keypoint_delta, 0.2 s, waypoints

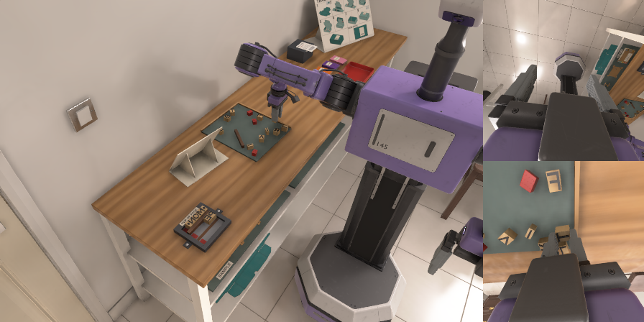R 156 972 1255, 0 100 0, 52 0 85, 24. L 379 563 279, 0 100 0, -82 0 57, 94. Base. Camera 1033, 0 71 71, 100 0 0

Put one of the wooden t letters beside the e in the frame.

R482475476500500507499500493 L500500499 B500500500
